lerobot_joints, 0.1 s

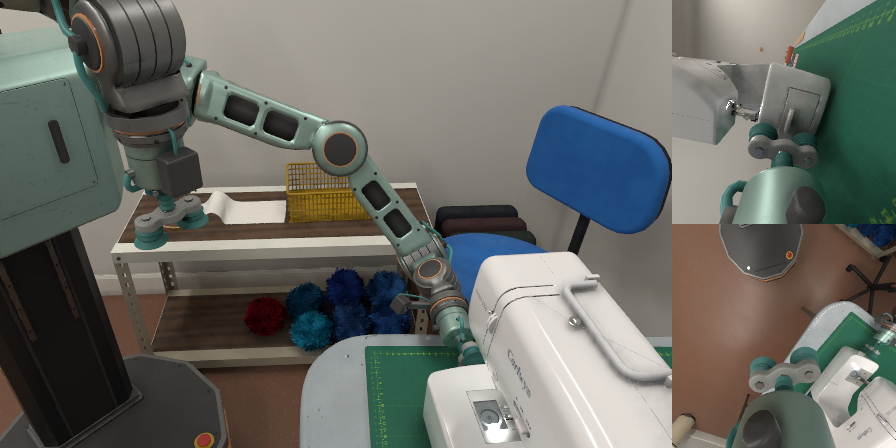R joints 142 -5 60 85 59 -54 1, 486 31 1083, 0 0 -100, 0 100 0, 40. L joints 73 37 31 46 -68 -7 28, 713 326 791, 74 -67 -4, -3 3 -100, 0. Torso joints 602. Camera 888 -170 1367, -55 62 -55, 75 67 0
{"right_j1.pos": 141.8, "right_j2.pos": -4.5, "right_j3.pos": 59.8, "right_j4.pos": 85.2, "right_j5.pos": 59.3, "right_j6.pos": -54.2, "right_j7.pos": 0.7, "right_grip.pos": 100, "left_j1.pos": 73.4, "left_j2.pos": 36.6, "left_j3.pos": 31.4, "left_j4.pos": 45.6, "left_j5.pos": -67.6, "left_j6.pos": -7.3, "left_j7.pos": 27.8, "left_grip.pos": 0, "t1.pos": 601.7}

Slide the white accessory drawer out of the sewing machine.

{"right_j1.pos": 141.8, "right_j2.pos": -4.5, "right_j3.pos": 59.8, "right_j4.pos": 85.2, "right_j5.pos": 59.3, "right_j6.pos": -54.2, "right_j7.pos": 0.7, "right_grip.pos": 100, "left_j1.pos": 73.0, "left_j2.pos": 35.1, "left_j3.pos": 32.3, "left_j4.pos": 43.8, "left_j5.pos": -66.3, "left_j6.pos": -7.1, "left_j7.pos": 28.6, "left_grip.pos": 0, "t1.pos": 601.7}
